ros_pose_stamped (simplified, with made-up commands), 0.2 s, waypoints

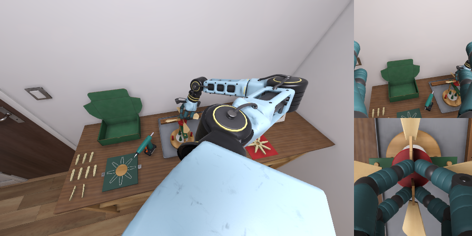R 266 -508 264, 22 19 -96, 64 -77 -1, 0, tips 19 -5 130, 19 8 131, -19 8 131, -19 -8 131. L 349 135 830, 47 -88 -7, -88 -47 -1, 112, tips 19 66 131, 19 -66 131, -19 -66 131, -19 66 131. Base. Head -63 49. Camera 87 -70 799, 30 -58 -76, -89 -46 0
right_pose: {position: {x: 0.2657, y: -0.5083, z: 0.2635}, orientation: {x: -0.931, y: -0.335, z: -0.135, w: 0.053}}
right_gripper: {position: 0.0000}
right_thumb: {thumb_x: 0.0186, thumb_y: -0.0048, thumb_z: 0.1302}
right_index: {index_x: 0.0186, index_y: 0.0084, index_z: 0.1307}
right_middle: {middle_x: -0.0186, middle_y: 0.0078, middle_z: 0.1312}
right_ring: {ring_x: -0.0186, ring_y: -0.0076, ring_z: 0.1308}
left_pose: {position: {x: 0.3489, y: 0.1350, z: 0.8297}, orientation: {x: 0.627, y: -0.377, z: 0.586, w: 0.347}}
left_gripper: {position: 0.1117}
left_thumb: {thumb_x: 0.0186, thumb_y: 0.0661, thumb_z: 0.1310}
left_index: {index_x: 0.0186, index_y: -0.0661, index_z: 0.1310}
left_middle: {middle_x: -0.0186, middle_y: -0.0661, middle_z: 0.1310}
left_ring: {ring_x: -0.0186, ring_y: 0.0661, ring_z: 0.1310}
base: {forward: 0.0000, left: 0.0000, turn_left: 0.000}
head: {pan: -1.091, tilt: 0.858}

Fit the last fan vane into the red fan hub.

right_pose: {position: {x: 0.2660, y: -0.5084, z: 0.2624}, orientation: {x: -0.932, y: -0.335, z: -0.132, w: 0.053}}
right_gripper: {position: 0.0068}
right_thumb: {thumb_x: 0.0186, thumb_y: -0.0128, thumb_z: 0.1312}
right_index: {index_x: 0.0186, index_y: 0.0144, index_z: 0.1307}
right_middle: {middle_x: -0.0186, middle_y: 0.0108, middle_z: 0.1303}
right_ring: {ring_x: -0.0186, ring_y: -0.0116, ring_z: 0.1308}
left_pose: {position: {x: 0.3490, y: 0.1342, z: 0.8298}, orientation: {x: 0.627, y: -0.377, z: 0.587, w: 0.347}}
base: {forward: 0.0001, left: 0.0000, turn_left: 0.000}
